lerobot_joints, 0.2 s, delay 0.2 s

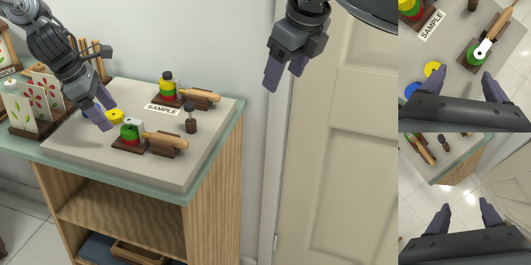R joints 0 72 -10 108 -75 -9 -138, 382 -421 1125, 14 23 -96, 90 -44 2, 62. L joints 50 25 -101 97 -34 -37 -106, 348 -22 964, 18 -37 -91, -89 -45 0, 76. Torso joints 689. Base. Camera -272 -550 1514, 71 34 -62, 39 -92 -5
{"right_j1.pos": 0.2, "right_j2.pos": 72.4, "right_j3.pos": -9.6, "right_j4.pos": 108.1, "right_j5.pos": -74.7, "right_j6.pos": -9.3, "right_j7.pos": -138.2, "right_grip.pos": 66, "left_j1.pos": 49.7, "left_j2.pos": 25.3, "left_j3.pos": -100.5, "left_j4.pos": 97.4, "left_j5.pos": -33.9, "left_j6.pos": -36.6, "left_j7.pos": -106.2, "left_grip.pos": 81, "t1.pos": 688.9, "forward.pos": 0.0, "left.pos": 0.0, "turn_left.pos": 0.0}

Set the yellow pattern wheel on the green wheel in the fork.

{"right_j1.pos": 29.8, "right_j2.pos": 62.8, "right_j3.pos": -39.2, "right_j4.pos": 104.3, "right_j5.pos": -83.9, "right_j6.pos": -16.2, "right_j7.pos": -151.0, "right_grip.pos": 66, "left_j1.pos": 49.4, "left_j2.pos": 28.4, "left_j3.pos": -98.5, "left_j4.pos": 93.0, "left_j5.pos": -30.0, "left_j6.pos": -33.8, "left_j7.pos": -105.0, "left_grip.pos": 81, "t1.pos": 690.5, "forward.pos": 0.0, "left.pos": 0.1, "turn_left.pos": 0.0}
